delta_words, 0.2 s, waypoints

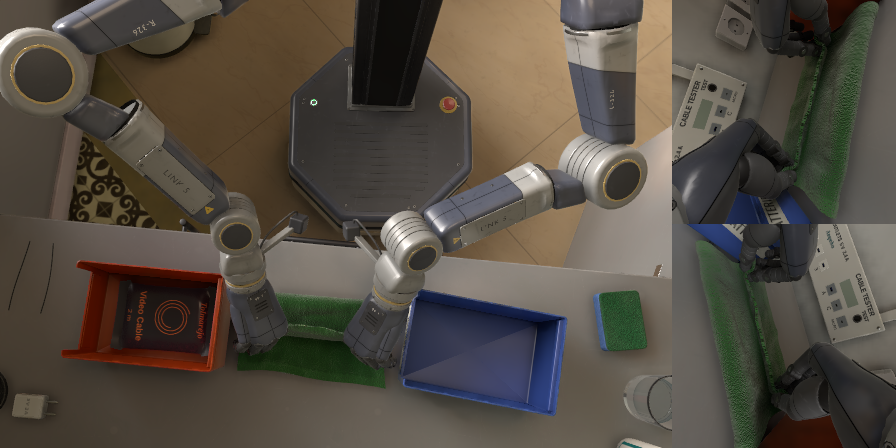R -129 1033 19, -29 92 -25, 53 -7 -85, 0, tips 16 37 125, 22 51 126, 4 48 126, -13 47 121, -28 49 109. L 60 1034 -3, 23 92 -30, 68 7 73, 0, tips 16 -35 125, 20 -50 126, 4 -47 126, -13 -47 122, -28 -49 110. Camera 1067, 0 98 19, 100 0 0

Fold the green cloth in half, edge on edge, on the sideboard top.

R right 0t500511497i499493497m500498499r500500500l500500500 L right 0 tipaway 0t501485495i500508497m501503498l500500500
